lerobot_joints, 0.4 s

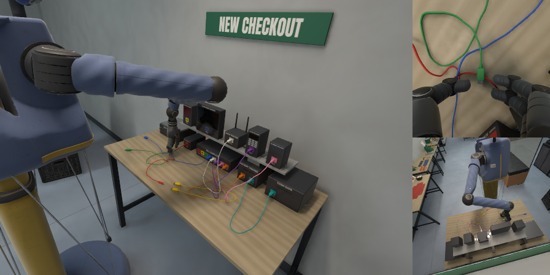R joints 82 26 -108 102 -71 -12 134, 680 -62 50, 0 0 -100, 85 53 0, 39, tips 0 -32 159, 15 30 160, -15 30 160. Torso joints 834. Base. Camera -145 -1050 787, 68 58 -45, 67 -74 6
{"j1.pos": 81.8, "j2.pos": 26.1, "j3.pos": -107.6, "j4.pos": 102.3, "j5.pos": -70.9, "j6.pos": -11.9, "j7.pos": 133.7, "grip.pos": 26, "thumb_x.pos": 0.0, "thumb_y.pos": -31.7, "thumb_z.pos": 158.9, "index_x.pos": 15.2, "index_y.pos": 30.1, "index_z.pos": 160.4, "middle_x.pos": -15.2, "middle_y.pos": 30.3, "middle_z.pos": 160.4, "t1.pos": 834.4, "forward.pos": 0.0, "left.pos": 0.0, "turn_left.pos": 0.0}

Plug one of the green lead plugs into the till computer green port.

{"j1.pos": 84.2, "j2.pos": 17.9, "j3.pos": -114.4, "j4.pos": 103.3, "j5.pos": -72.5, "j6.pos": -17.2, "j7.pos": 142.4, "grip.pos": 17, "thumb_x.pos": 0.0, "thumb_y.pos": -25.8, "thumb_z.pos": 158.9, "index_x.pos": 15.2, "index_y.pos": 21.5, "index_z.pos": 160.4, "middle_x.pos": -15.2, "middle_y.pos": 21.8, "middle_z.pos": 160.3, "t1.pos": 834.2, "forward.pos": 0.0, "left.pos": 0.0, "turn_left.pos": 0.0}
